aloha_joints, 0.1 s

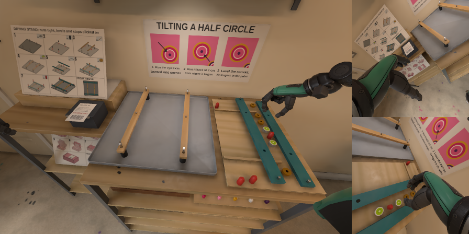R joints 51 98 -57 93 117 -48 -38, 444 -511 124, 0 0 -100, 91 40 0, 32, tips 15 23 124, 24 70 125, 6 70 125, -10 40 66, -22 40 60. L joints 57 105 -44 130 98 -54 9, 398 323 218, 0 -1 -100, -93 37 0, 96, tips 15 12 123, 21 -106 124, 4 -106 125, -13 -107 122, -28 -104 102. Torso joints 281. Base. Head -15 38. Camera 120 -22 492, 70 -20 -68, -26 -97 2
[0.992, 1.827, -0.772, 2.260, 1.706, -0.944, 0.153, 1.00, 0.015, 0.012, 0.123, 0.021, -0.106, 0.124, 0.004, -0.106, 0.125, -0.013, -0.107, 0.122, -0.028, -0.104, 0.102, 0.898, 1.712, -0.994, 1.617, 2.049, -0.838, -0.670, 0.33, 0.015, 0.023, 0.124, 0.024, 0.070, 0.125, 0.006, 0.070, 0.125, -0.010, 0.040, 0.066, -0.022, 0.040, 0.060, 0.281, 0.000, 0.000, 0.000, -0.263, 0.663]

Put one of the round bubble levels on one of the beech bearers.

[0.993, 1.827, -0.769, 2.260, 1.707, -0.946, 0.152, 1.00, 0.015, 0.012, 0.123, 0.021, -0.106, 0.124, 0.004, -0.106, 0.125, -0.013, -0.107, 0.122, -0.028, -0.104, 0.102, 0.950, 1.723, -1.115, 1.587, 2.077, -0.769, -0.697, 0.33, 0.015, 0.024, 0.124, 0.024, 0.070, 0.125, 0.006, 0.070, 0.125, -0.010, 0.040, 0.066, -0.021, 0.039, 0.060, 0.280, 0.000, 0.000, 0.000, -0.265, 0.662]
